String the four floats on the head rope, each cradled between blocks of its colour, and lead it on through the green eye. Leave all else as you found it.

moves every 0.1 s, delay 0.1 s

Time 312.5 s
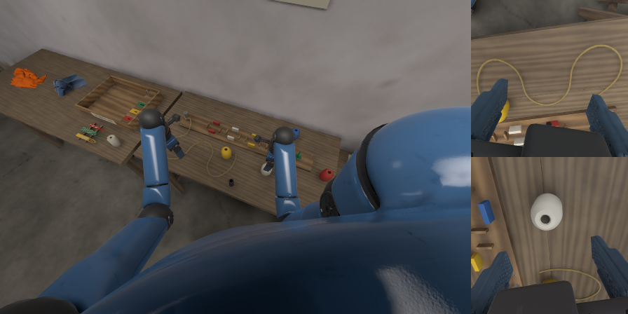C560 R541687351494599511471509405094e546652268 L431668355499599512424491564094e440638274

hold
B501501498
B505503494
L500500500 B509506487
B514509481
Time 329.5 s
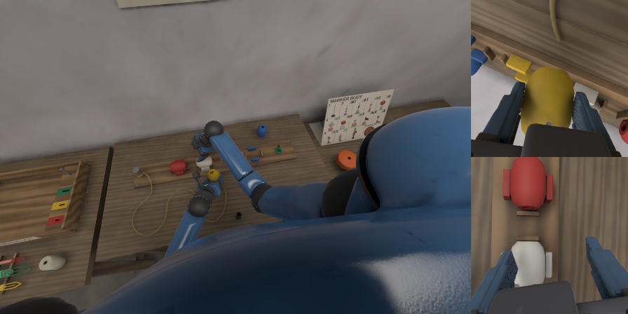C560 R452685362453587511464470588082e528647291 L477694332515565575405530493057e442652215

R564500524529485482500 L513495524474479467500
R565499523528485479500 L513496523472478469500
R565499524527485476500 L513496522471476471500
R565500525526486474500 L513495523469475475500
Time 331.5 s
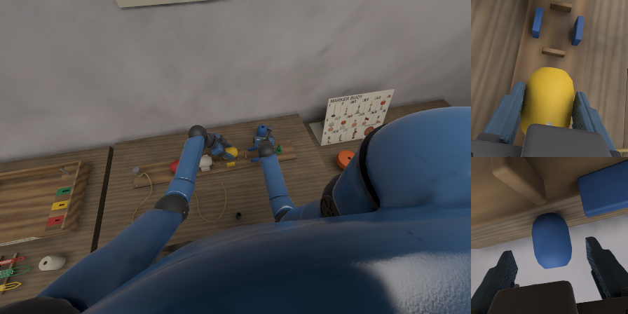C560 R539699398507558581400500508082e545652272 L495693366556582512520500402057e452634280

R501513520 L499518500500500501500
R501512518 L499513500
R501509514500500500470 L500507500500500500515
R501505509
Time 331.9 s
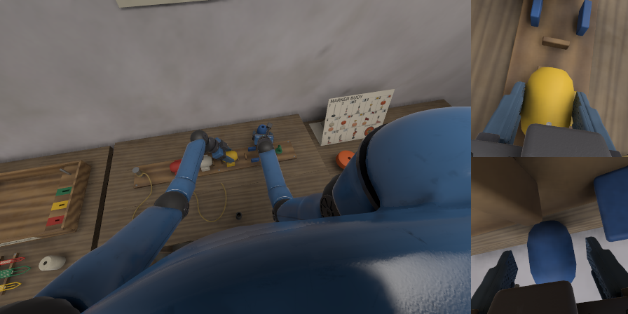C560 R540704405507558581400500508082e544651281 L495700365556582511520500402057e453633282

R501503504 L500500499
R500501501
hold
hold
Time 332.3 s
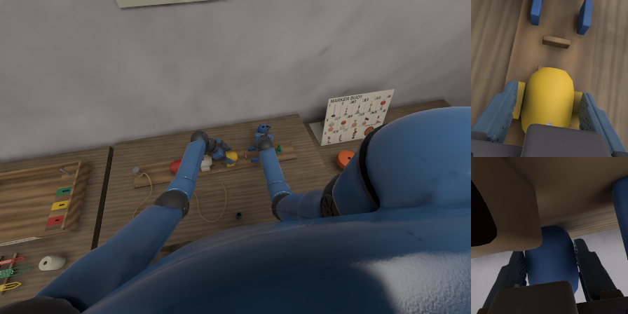C560 R540707409507558581400500508057e544650285 L495701366556582511520500402072e453632282

R500497500 L500497500
R499486498500500500494 L500486499
R498475495499500502500 L500474497499499501464
R495475487494503513500 L499467486494492503500
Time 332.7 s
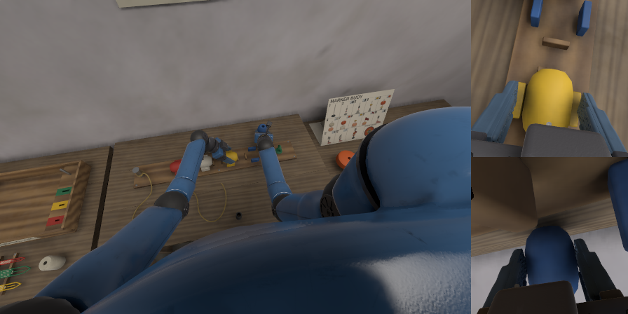C560 R540704409507558581400500508057e544650284 L495699365556582511520500402072e452633281

R491479479487507524500 L498465473488483506500
R489485475482509530500 L497476461483475509500
R489491476479511532500 L495489453480468511500
R489495478476513531500 L495497452481464513500
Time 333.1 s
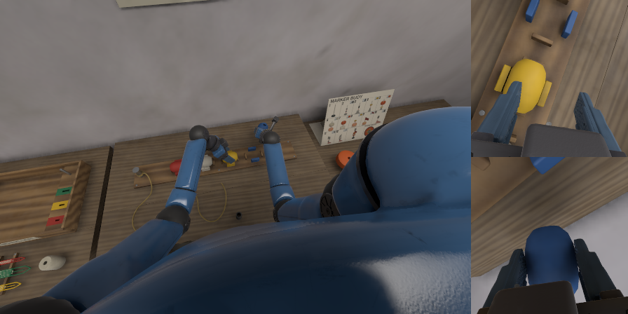C560 R537695402497568573404477517057e546651280 L494686357548587510538490408064e454640270

R489496480473514529500 L495501454483463514500
R490496479471516527500 L495507454485462514500
R491496478470517524500 L494512454487462514500
R491496477468517522500 L494521456490463514500
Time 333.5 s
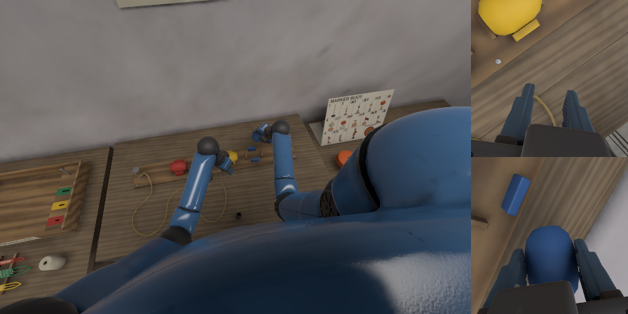C560 R532693391470585543433449554057e547650286 L491685334522597506587483453036e455647256

R491496476466517519500 L495530459493465513500
R490495474464517515500 L497531468495475510500
R490495473464517513500 L498526479498486506500
R491500475470514509500 L499516490499494502500
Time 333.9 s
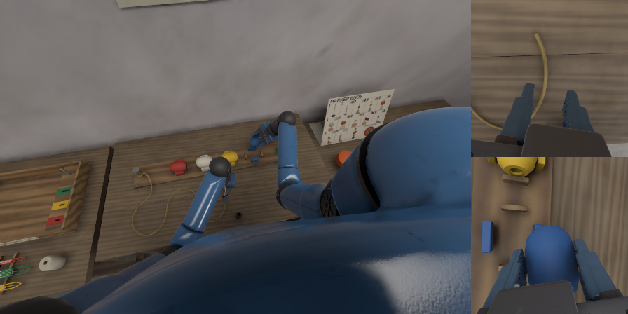C560 R527691381452587510465471589057e549647296 L489697317502600500600498502036e455650245

R493505479479509505500
R496504486488504502500 L500500500500500500500
hold
hold
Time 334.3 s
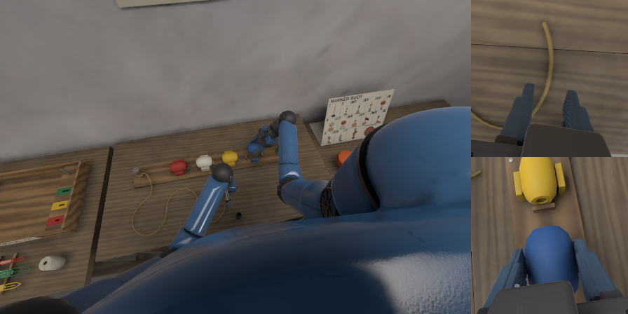C560 R524691371444582489480500598057e550646298 L489701314500600500600500507036e454650243

hold
R499509500500500501500 L500511500
R499518500 L499523500
R499520500500500501500 L499526499500501499500
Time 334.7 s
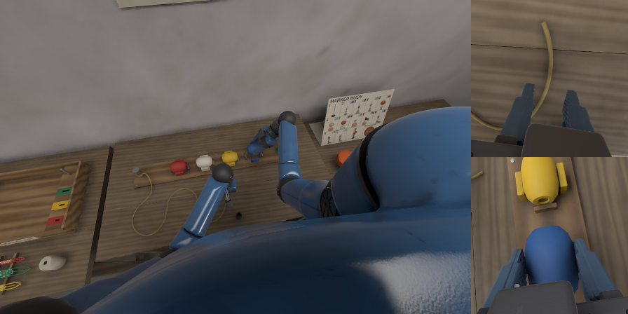C560 R524692371443582488480500598057e550646299 L489702314500600500600500507036e454650243

R500518500501500501500 L500523499500501499464
R500512500501500501500 L500516499
R500507500500500501515 L500507500
R500503500 L500502500
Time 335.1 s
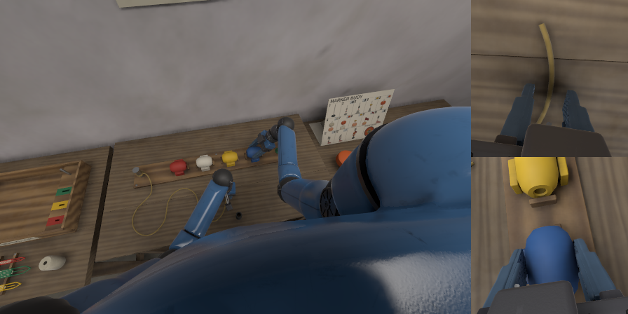C560 R524700371442580488480500598057e550645299 L489712314500600499600500506036e454651242

hold
hold
hold
hold
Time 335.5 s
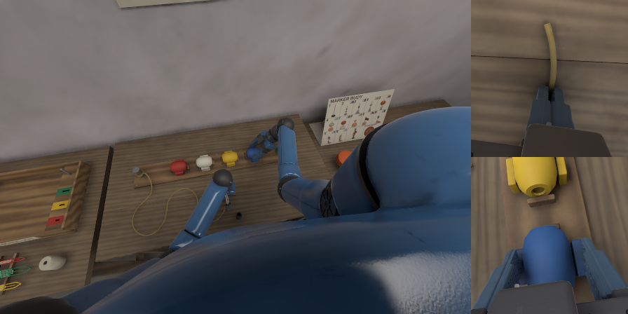C560 R524701372441580488480500598071e550645300 L489714314500600500600500506005e454651242

hold
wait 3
R499499498 L499497500
R497486498 L496483499
R492471498500500499478 L490470499
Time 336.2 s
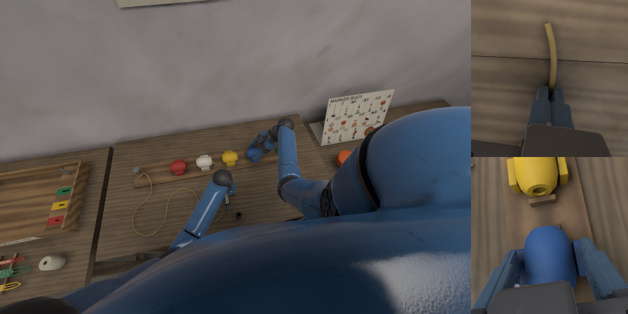C560 R524701371441580488480500598072e550645299 L489713314500600500600500506005e454651242

R474469495501500496500 L473471498
R456475491502500493500 L457478496500501500500
R446485489502500490500 L449486496500506500500
R442492489502500488500 L446493496500511501500
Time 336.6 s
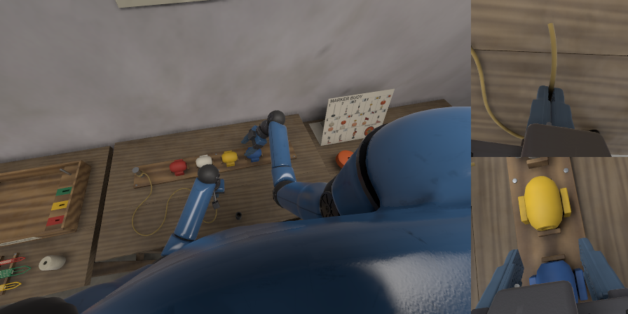C560 R509688369448585490480499598059e545647296 L474701313501600500600499504005e450651238

R443496490502500486500 L446497497500514501500
R445496491503500486500 L446497498500516501500
R445496490503500486500 L446498499500518501500
R445495490503500485500 L446499500500520501500
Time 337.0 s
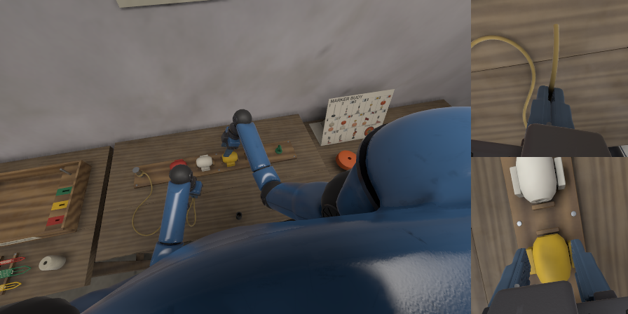C560 R484687364468595494480500598050e535646295 L451699312501600500598499482005e446652233

R444495489503500485500 L445499501500521501500
R444495490503500486500 L445500502500522501500
R443495490503500488500 L445500504500522501500
R445494490502500490500 L446500505500522501500
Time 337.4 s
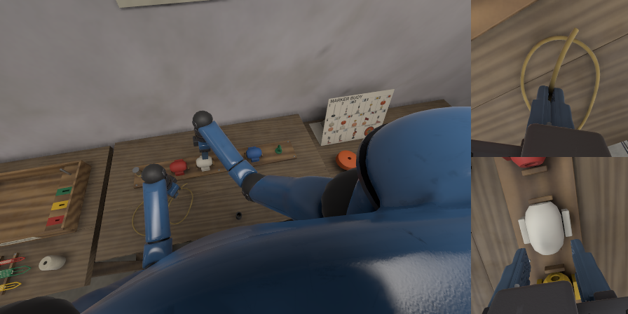C560 R459685360490600498480500598050e518640300 L427698312501600500587499451005e444652235

R454495491502500493500 L446500508501522501500
R465496493501500496500 L448501512501522501500
R481498496 L453501521500520501500
L460501532500519501500
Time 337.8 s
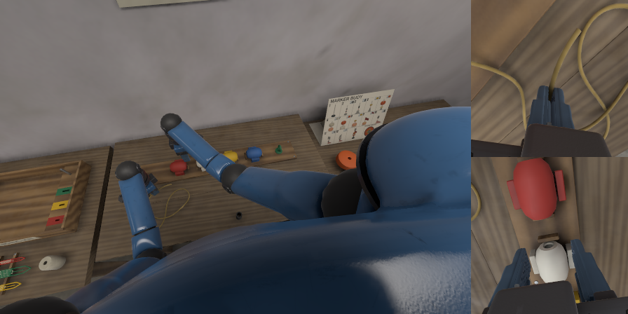C560 R441683356501600500480500598050e502630304 L404699317501600500567499426005e438651243

R501500500 L472502543500517501500
L484503550500515501500
L492504548500511501500
L496504540501507500500
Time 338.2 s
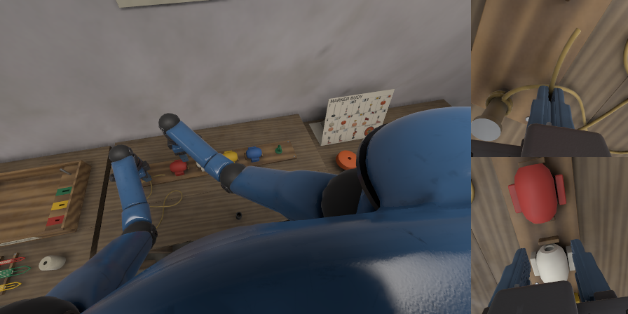C560 R440683356500600500480500598050e500629304 L393700335500600499547499412005e428643261

L499502523
hold
L501499500
hold
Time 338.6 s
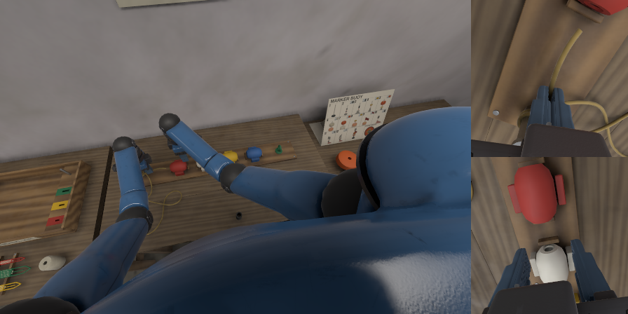C560 R440683356500600500480500598050e501629304 L392701344500600500543500410005e425637271

L500500500
hold
L503501501
L510501502
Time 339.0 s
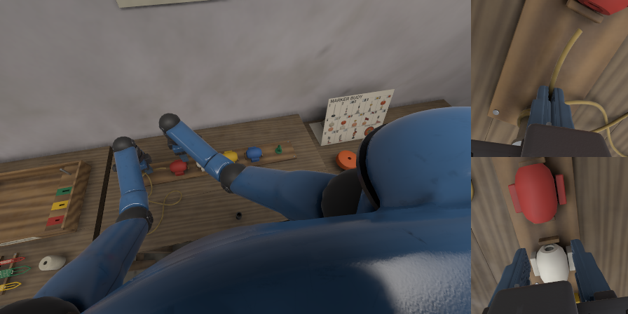C560 R440683356500600500480500598050e501629304 L392701344500600500543500410005e425637271

L514501503
L513500502
L514500503500501500500
L516501504
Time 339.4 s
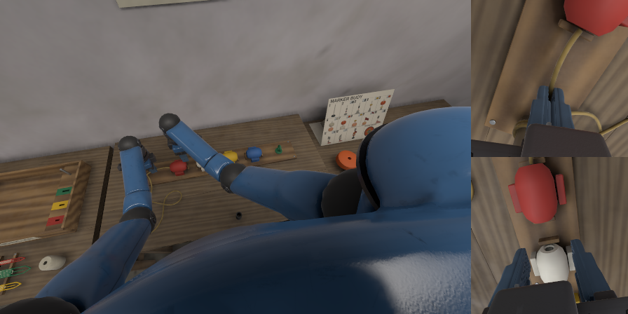C560 R440683356500600500480500598050e501629304 L398702345500600500543500410005e427638271

L519502505500502500500
L521503506500504500500
L522503506500504500500
L522503506500503500500
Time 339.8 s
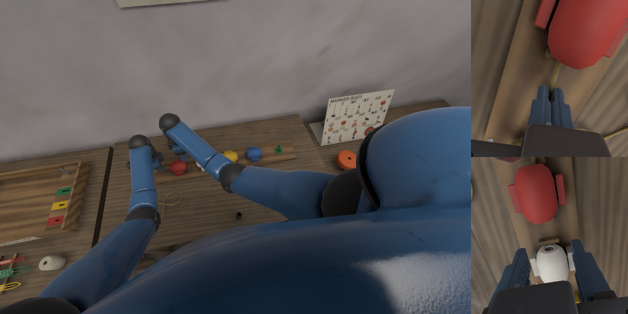C560 R440683356500600500480500598050e501629304 L405703347500600500540500408005e431639271

L516502504500503500500
L507501502
hold
hold
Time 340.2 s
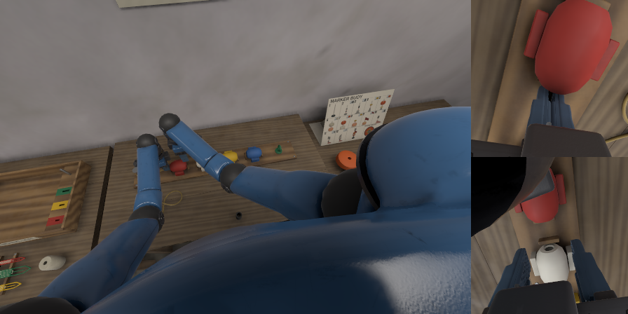C560 R440683356500600500480500598050e500629304 L412704349500600500536500407005e433639272

hold
hold
L500499500
hold
L500499500
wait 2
L500499499500500500540
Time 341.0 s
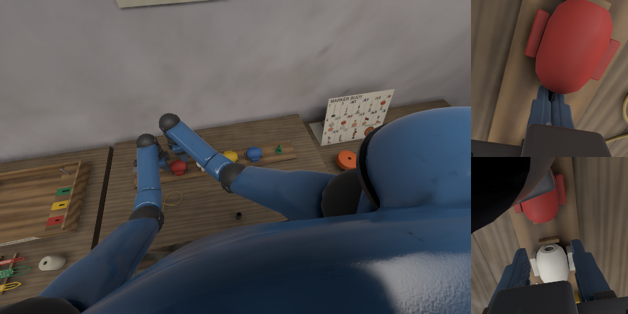C560 R440683356500600500480500598050e501629304 L412704349500600500536500407005e433639272

L500499499500500500540
L501500500500500500540
L501500500500500500540
L500500500500500500540
L500500499500500500532
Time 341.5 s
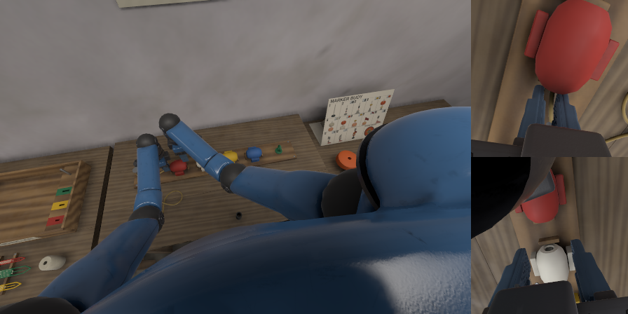C560 R440683356500600500480500598050e501629304 L412704349500600500536500407022e433639272

hold
L500499500
L499499500
L496500499
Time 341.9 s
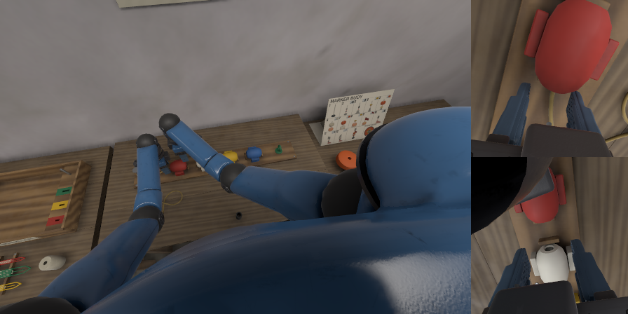C560 R440683356500600500480500598050e501629304 L412703349500600500536500407045e433639272

L492500497500499500500
L487501495500496500500
L484503491500492500500
L480506486500488500500
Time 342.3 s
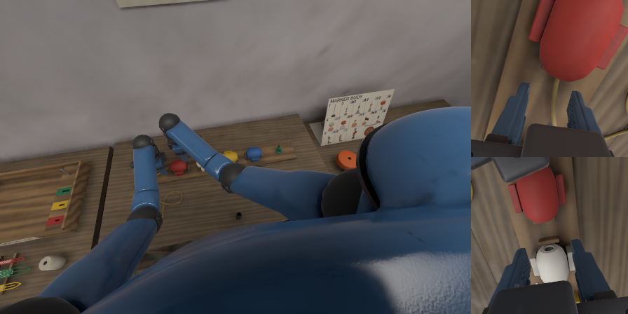C560 R440683356500600500480500598050e501629304 L407704347500600500540500408046e432639271

L478507484500484500460
L479507484500484501460
L482505486501486501460
L490503492500492500460
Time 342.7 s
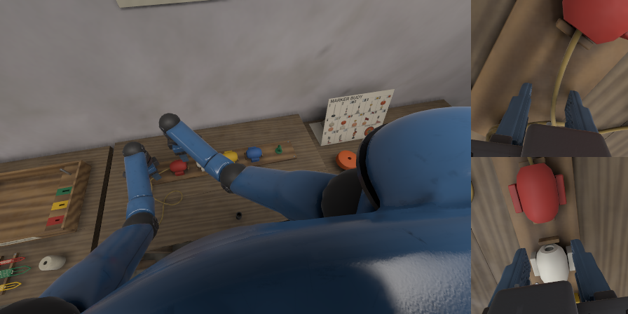C560 R440683356500600500480500598050e501629304 L398707341500600500560500420034e429640268

L497501497
hold
hold
hold
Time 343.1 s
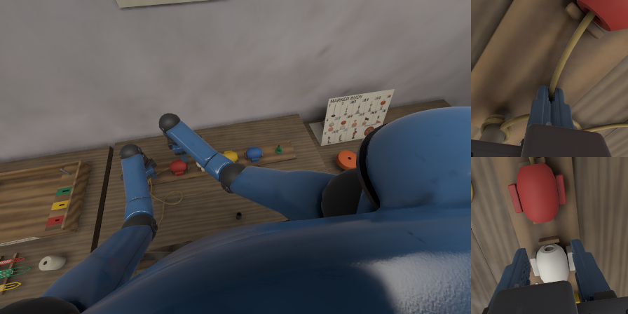C560 R440683356500600500480500598050e501629304 L396708339500600500563500423005e428641266

hold
hold
R499504503 L505498505502508499500
R499509507 L509496511505516497500
R499511509 L512496513506520494500
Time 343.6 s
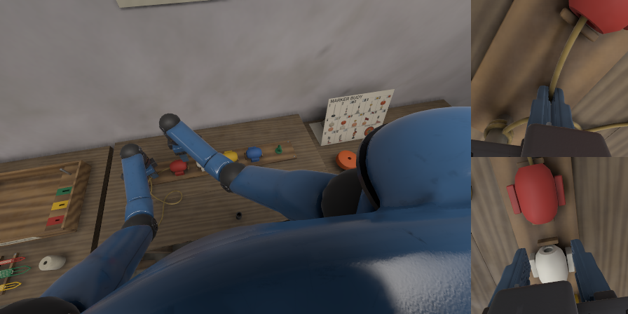C560 R440684357500600500480500598050e500629304 L398707341501600502556501417005e428641266

R498510509 L515496513505521491500
R498510509 L520497513504519489500
R498509508 L523498512504517489500
R499505505 L522499509502514493500
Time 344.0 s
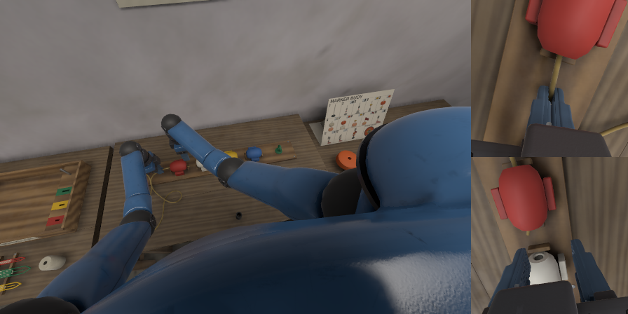C560 R439689361500600500480500598050e499626307 L404706346514599506533501406005e427639269

L519499506499511497500
L511498503499506499500
L504499501
hold
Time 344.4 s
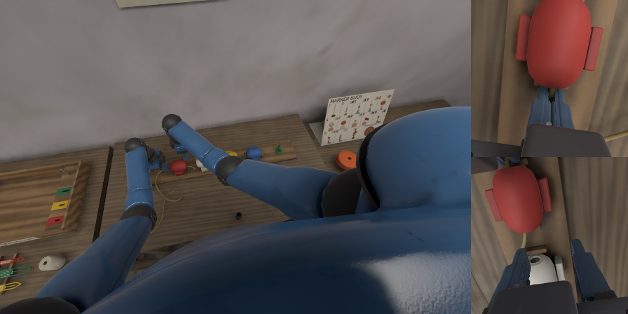C560 R439690362500600500480500598050e498625308 L412705349522597504516500401005e428637272

hold
hold
hold
hold
R503510489499508506500
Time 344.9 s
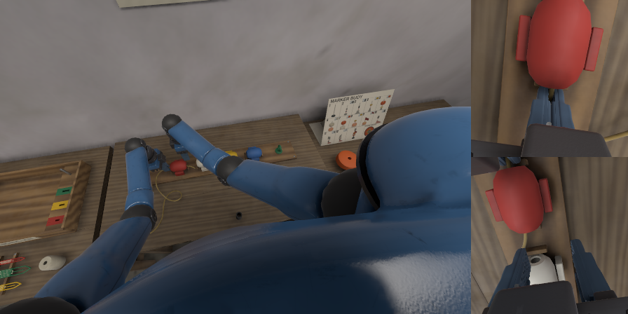C560 R439690362500600500480500598050e498625308 L412706349522597504517500401005e428637273

R505520479498516511500
R506524477498516512500
R504524482499513511464
R503525489499508506500
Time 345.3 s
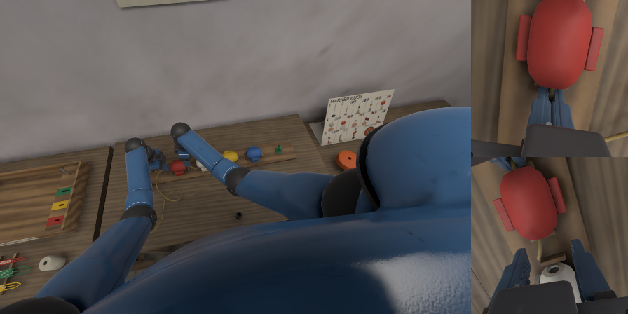C560 R441697355487599499498500600050e507634301 L412706349522597504517500401005e428637273

R501523496499503502460
R500514500500500500460
R500504501500500500472
R500500501
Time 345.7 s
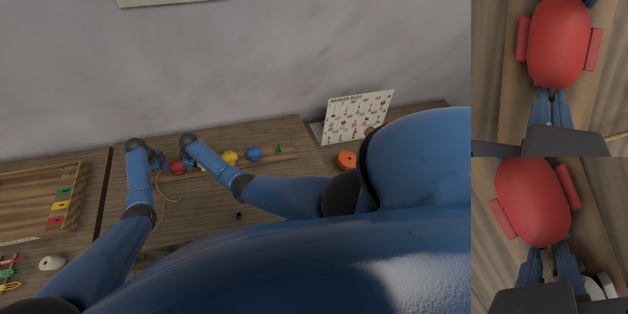C560 R441706352482598499505502600014e510637298 L412706349522597504517500401005e428637273

hold
hold
R500499500500499499500 L500500500500500500510
R499496502501493495500 L500500500500500500508
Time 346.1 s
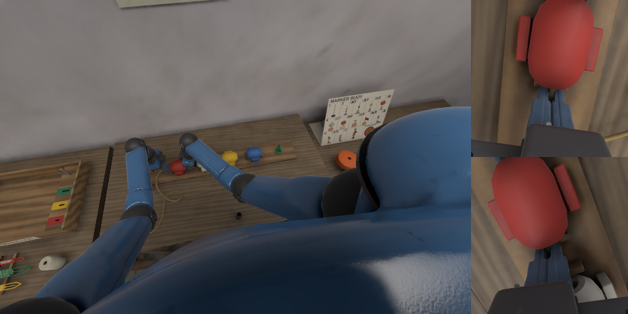C560 R441706352481598499505502600005e510637298 L412705349522597504517500401005e428637273

R498492505501487490500 L500499500
R498490505501484488500
R498491505501485488500
R499494503500491493500
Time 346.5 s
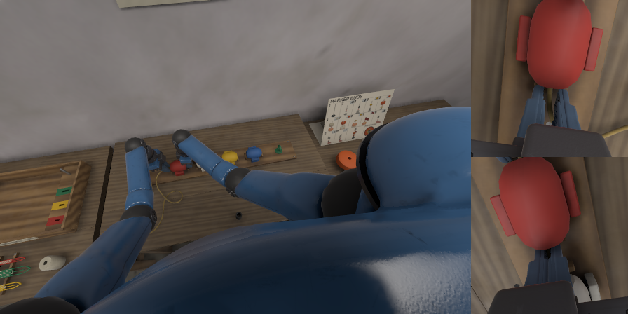C560 R441703354494600498488501599005e503632302 L412705349522597504517500401013e428637273

R499497500500497498500
hold
hold
hold
